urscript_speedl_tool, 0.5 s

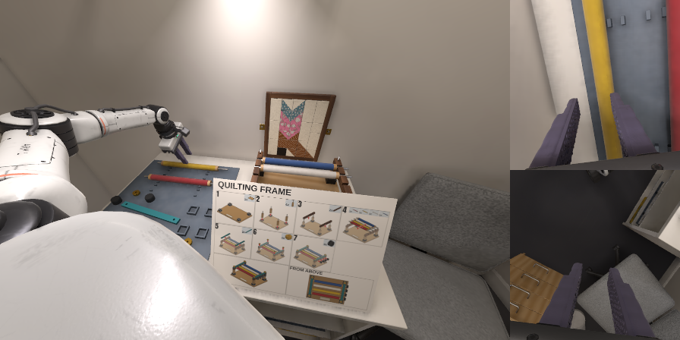R 437 229 -126, 0 100 1, -21 0 98, 34. L -325 475 660, 5 94 34, -15 34 -93, 41. Base. Head 40 40. Camera 553, 0 64 77, 100 0 0

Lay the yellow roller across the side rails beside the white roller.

speedl(in_tool([0.000, 0.000, 0.000, 0.00, 0.00, 0.00]), a=5) # right
rq_move(187) # right
speedl(in_tool([0.001, 0.028, 0.076, 0.00, 0.00, 0.00]), a=5) # left
rq_move(253) # left
set_base([0.000, 0.000, 0.000])
set_head([0.00, 0.00])
